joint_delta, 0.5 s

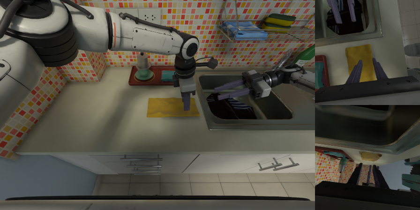R joints 77 54 -93 49 -22 87 -106, 533 -292 92, 2 90 -43, -100 2 0, 40. L joints 107 -9 -117 65 125 -62 153, 481 -130 76, 0 -20 -98, -100 -1 0, 40. Torso joints 406. Base. Head 0 50. Camera 147 0 470, 64 0 -77, 0 -100 0

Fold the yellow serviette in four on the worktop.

R448479524426553558451500 L490463505483493506525500 B500500500 E500500
